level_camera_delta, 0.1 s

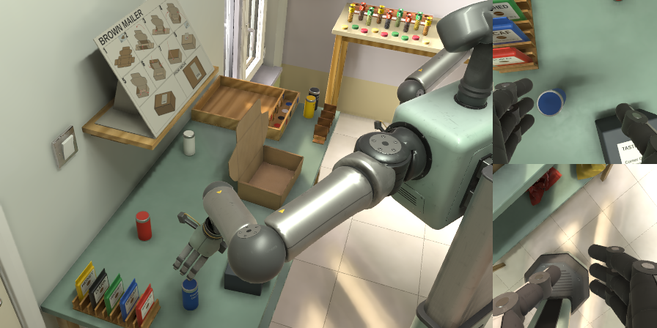R 490 1048 1301, -15 97 20, 82 1 57, 31, tips 0 -25 145, 23 24 147, 0 24 147, -23 23 147. L -91 1058 891, -32 93 18, 51 1 86, 93, tips 0 56 145, 23 -54 147, 0 -54 147, -23 -55 147. Base. Camera 2023, 3 63 77, 100 -4 0

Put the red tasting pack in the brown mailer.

R500500500500500500501t500500499i500500500m500500500r500500500 L457501469501491502501t500500500i500500500m500500500r500500500 B500500500
